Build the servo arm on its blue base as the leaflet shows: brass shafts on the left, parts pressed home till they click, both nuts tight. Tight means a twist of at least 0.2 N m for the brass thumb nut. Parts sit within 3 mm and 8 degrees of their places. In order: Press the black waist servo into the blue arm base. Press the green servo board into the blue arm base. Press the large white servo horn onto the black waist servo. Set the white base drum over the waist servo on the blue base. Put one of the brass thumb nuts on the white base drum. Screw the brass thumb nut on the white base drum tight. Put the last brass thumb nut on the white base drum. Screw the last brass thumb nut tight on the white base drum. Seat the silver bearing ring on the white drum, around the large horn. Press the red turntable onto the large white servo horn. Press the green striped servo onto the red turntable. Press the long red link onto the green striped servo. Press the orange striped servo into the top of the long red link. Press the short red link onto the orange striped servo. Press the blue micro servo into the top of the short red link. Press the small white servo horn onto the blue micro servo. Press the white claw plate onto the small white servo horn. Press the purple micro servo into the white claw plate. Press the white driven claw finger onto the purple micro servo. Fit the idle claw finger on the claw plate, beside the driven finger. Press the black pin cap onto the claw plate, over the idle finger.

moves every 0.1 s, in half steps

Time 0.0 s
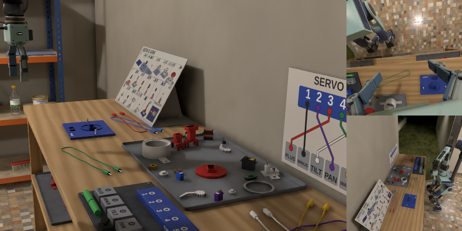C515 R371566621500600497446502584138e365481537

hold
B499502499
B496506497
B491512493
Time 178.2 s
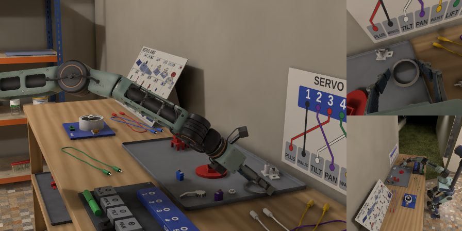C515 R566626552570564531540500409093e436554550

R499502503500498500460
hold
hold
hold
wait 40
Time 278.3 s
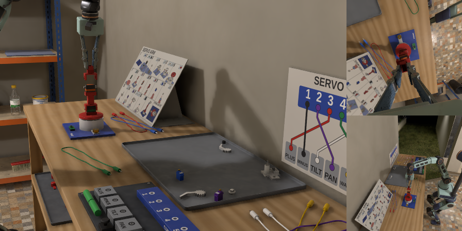C515 R417563697494599514407500462018e370491615

R495514503
R500510500
hold
R500500500
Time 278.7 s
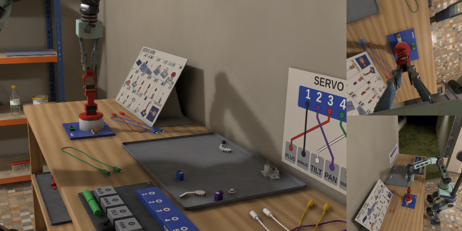C515 R416565697494599514408500462018e370492616

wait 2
R502504499
R503508498500502500500
R503510498
R502510499
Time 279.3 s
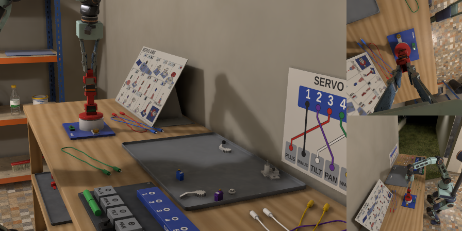C515 R417567697494599515407500462018e370492616

R500510500
R500510500
R500510500
R500510500
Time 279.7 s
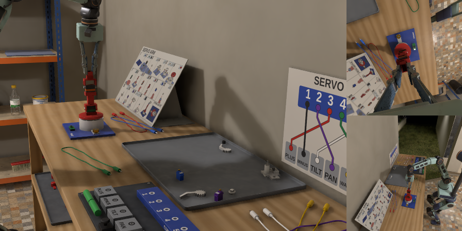C515 R417569697494599514407500462018e370492616

R500510500
R500510500
R499512498
R499512498
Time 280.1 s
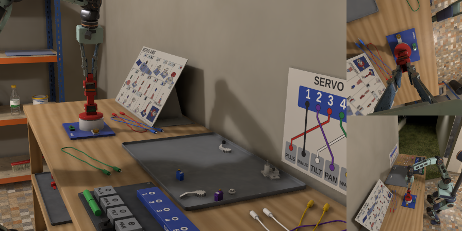C515 R417571697494599514407500462018e371492616

R500510500
R500508500
R500506500
hold
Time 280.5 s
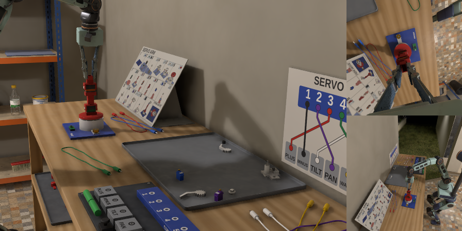C515 R417573697494599515407500462018e371492616

hold
R500508500
R500516500
R500520500
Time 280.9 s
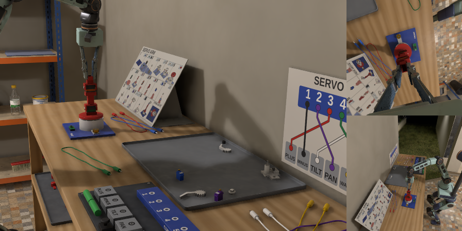C515 R417573697495599515407501462018e371492616

R500526500
R500526500
R498524501
R498516501
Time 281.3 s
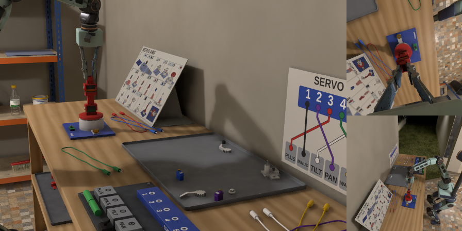C515 R417574697495599515407501462018e371492616

R500508500
R500500500
R500496500
R499494498
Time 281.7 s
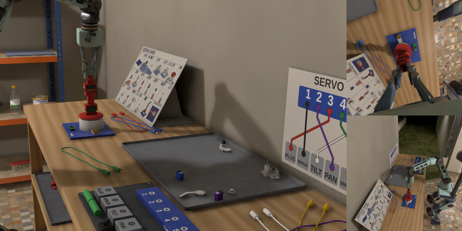C515 R417573697495599515407500462018e371492616

hold
hold
R500498500500500500500
hold
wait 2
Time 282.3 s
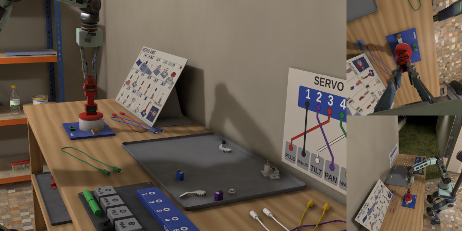C515 R417573697495599515407501462018e370492616

R500500500
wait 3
R499500498500500500510
hold
R500500500
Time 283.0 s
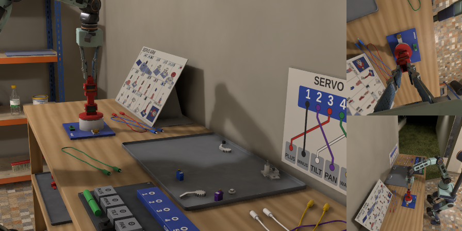C515 R417573697495599515407501462024e370492616

hold
R502496499
R503476493
R509460485
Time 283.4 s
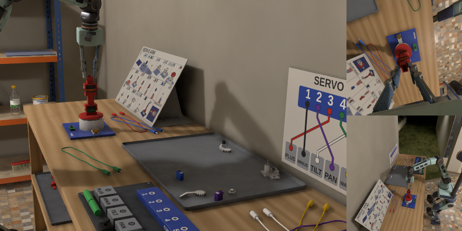C515 R417571696495599515407501463029e370492615

R528472458
R550494430498498501500
R565510409496498500500
R571518403494498499500
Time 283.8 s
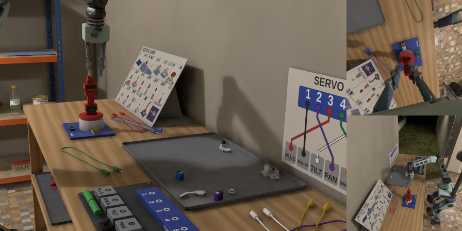C515 R427569683495599513408500462029e371490610

R570522401493498497500
R572526397493498497503
R572528397493496497500
R573528399491496496503
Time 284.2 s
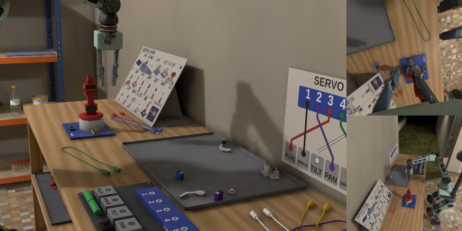C515 R442574661496600509409500460032e375490604

R571530400491498496500
R570532398491498496500
R570532398492496495500
R570532401492496495503
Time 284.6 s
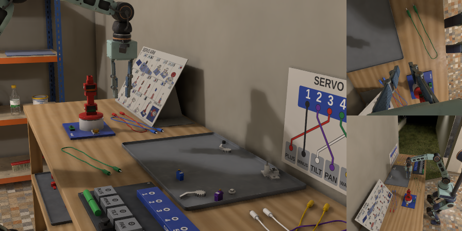C515 R458581639499600503410500457033e382493599

R570534401491496494500
R571536403491496494500
R571536400491498496500
R571536403492498495500
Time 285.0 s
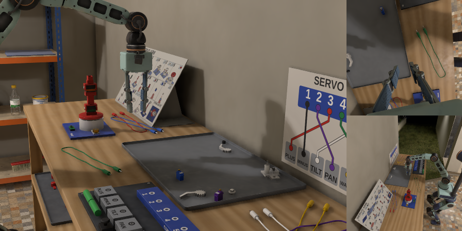C515 R473588618501600497411500455036e391499595

R570538401491496494500
R570538401491496494500
R571542403492496495500
R569542404492498495500
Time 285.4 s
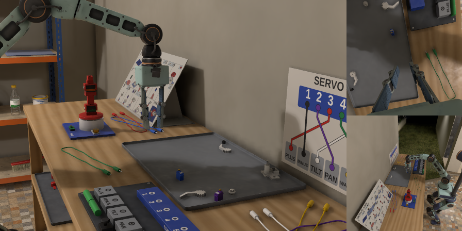C515 R489597596504600491412500453036e401508589

R567544405494498494500
R567546407495498496500
R560548416495498496500
R550546430
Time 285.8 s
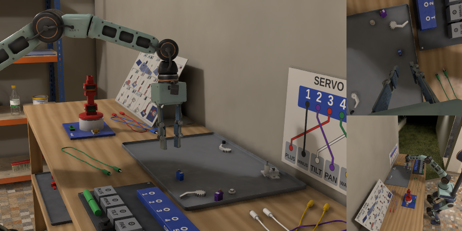C515 R503607576506599487413499452036e412522583

R537540450
R524534468
R511526488
R503516498
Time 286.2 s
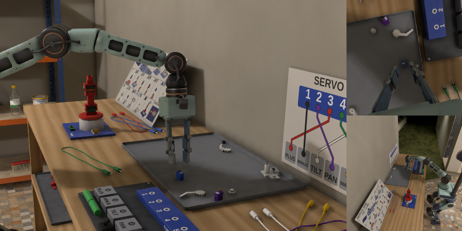C515 R508614568507599487413500451036e417531579

R501508502
R500502500499500498500
hold
hold
